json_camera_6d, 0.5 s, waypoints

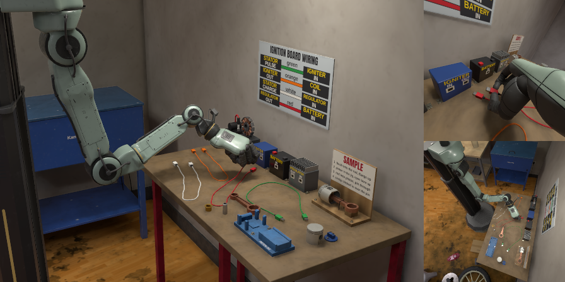R 125 82 1779, 37 76 53, 80 3 -60, 0, tips 22 42 128, 25 69 131, 8 54 76, -13 51 67. Base. Camera 734, 0 -94 -35
{"arm": {"position": [0.125, 0.082, 1.779], "rotation": [0.478, -0.646, 0.596, 0.796, 0.032, -0.604], "gripper": 0.000, "thumb": [0.022, 0.042, 0.128], "index": [0.025, 0.069, 0.131], "middle": [0.008, 0.054, 0.076], "ring": [-0.013, 0.051, 0.067]}, "base": [0.000, 0.000, 0.000]}

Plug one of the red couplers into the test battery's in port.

{"arm": {"position": [0.160, 0.097, 1.742], "rotation": [0.724, -0.536, 0.434, 0.602, 0.184, -0.777], "gripper": 0.000, "thumb": [0.025, 0.062, 0.116], "index": [0.029, 0.049, 0.118], "middle": [0.008, 0.054, 0.075], "ring": [-0.013, 0.051, 0.067]}, "base": [0.000, 0.000, 0.000]}
